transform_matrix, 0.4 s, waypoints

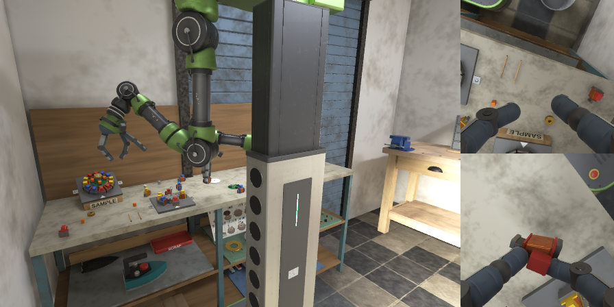R 367 66 125, 6 -9 -99, -80 59 -10, 58, tips 0 -16 146, 12 104 128, -12 14 144. L 266 481 300, 0 0 -100, -24 97 0, 66, tips 0 21 145, 12 -104 128, -12 -21 147. Base. Camera -714 556 519, 84 -48 -23, -50 -87 -1
right matrix: -0.591 -0.805 0.056 0.367 -0.806 0.586 -0.091 0.066 0.040 -0.099 -0.994 0.125; gripper: 0.058; thumb: 0.000 -0.016 0.146; index: 0.012 0.104 0.128; middle: -0.012 0.014 0.144
left matrix: -0.970 -0.244 -0.003 0.266 -0.244 0.970 0.000 0.481 0.003 0.001 -1.000 0.300; gripper: 0.066; thumb: 0.000 0.021 0.145; index: 0.012 -0.104 0.128; middle: -0.012 -0.021 0.147
base: 0.000 0.000 0.000

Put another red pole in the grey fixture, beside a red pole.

right matrix: -0.592 -0.804 0.054 0.367 -0.805 0.586 -0.095 0.065 0.045 -0.099 -0.994 0.160; gripper: 0.043; thumb: 0.000 -0.002 0.141; middle: -0.012 0.000 0.139
left matrix: -0.974 -0.228 -0.001 0.266 -0.228 0.974 0.002 0.480 0.000 0.003 -1.000 0.300; gripper: 0.065; thumb: 0.000 0.021 0.146; index: 0.012 -0.103 0.129; middle: -0.012 -0.020 0.147
